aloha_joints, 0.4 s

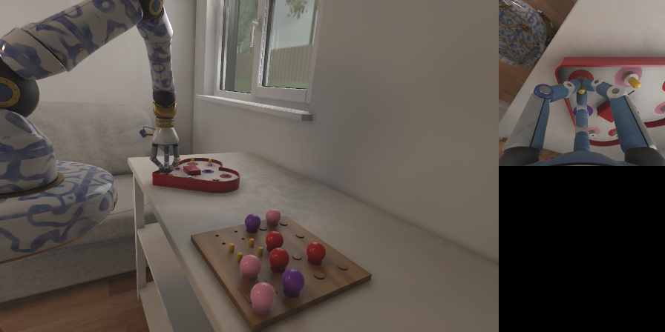R joints -24 46 35 104 -39 41 59, 365 358 57, 2 1 -100, 93 37 3, 6, tips 0 -11 146, 9 5 146, -10 6 146. Torso joints 534. Camera 287 -603 352, 36 89 -27, 93 -36 8
[-0.414, 0.798, 0.606, 1.814, -0.681, 0.724, 1.022, 0.04, 0.000, -0.011, 0.146, 0.009, 0.005, 0.146, -0.010, 0.006, 0.146, 0.534]

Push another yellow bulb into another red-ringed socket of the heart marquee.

[-0.408, 0.793, 0.610, 1.815, -0.677, 0.728, 1.016, 0.08, 0.000, -0.014, 0.146, 0.010, 0.006, 0.146, -0.012, 0.007, 0.146, 0.535]
